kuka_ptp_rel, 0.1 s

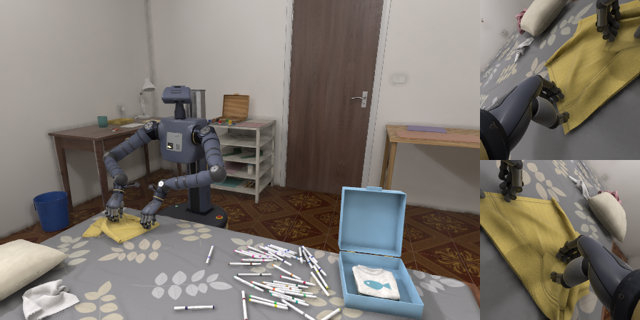R joints 50 38 -79 103 29 -56 49, 519 -87 22, 0 0 -100, 91 42 0, 31, tips 15 24 125, 21 70 125, 4 70 125, -12 70 122, -28 72 109. L joints 58 42 -93 111 20 -64 77, 491 118 22, 1 0 -100, -99 17 -1, 31, tips 15 -24 124, 21 -69 125, 4 -70 125, -13 -70 122, -28 -73 109. Torso joints 373. Base. Camera 1508 1233 791, -84 -46 -28, -48 88 0

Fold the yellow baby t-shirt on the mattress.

R: PTP_REL {A1 -0.13, A2 -0.02, A3 -0.02, A4 -0.01, A5 -0.17, A6 0.05, A7 0.07}
R: GRIP(31.0)
R: SET_middle({middle_x 0.0, middle_y -1.0, middle_z 0.0})
R: SET_little({little_x 0.0, little_y -1.6, little_z 0.0})
L: PTP_REL {A1 -0.11, A2 0.00, A3 -0.02, A4 -0.04, A5 -0.13, A6 0.05, A7 0.05}
L: GRIP(29.6)
L: SET_thumb({thumb_x 0.5, thumb_y -1.9, thumb_z -0.3})
L: SET_ring({ring_x 0.0, ring_y 2.3, ring_z 0.0})
L: SET_little({little_x 0.5, little_y 2.4, little_z 0.0})
